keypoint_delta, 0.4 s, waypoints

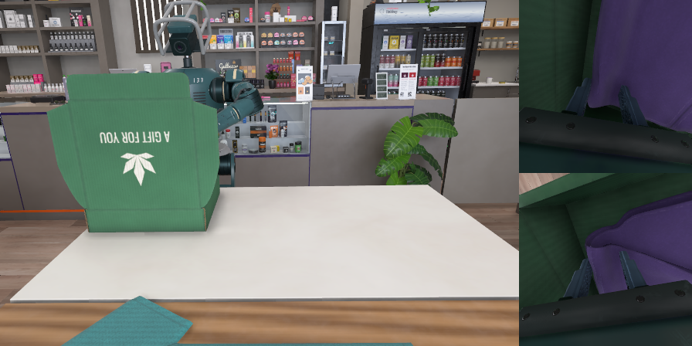R -431 429 980, 0 96 -28, 1 28 96, 43. L -235 426 978, 0 96 -28, 2 28 96, 43. Base. Camera 472, -1 30 95, 100 2 0

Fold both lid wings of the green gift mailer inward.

R500488503500494488500501499 L500488502501502501501495487 B500500500
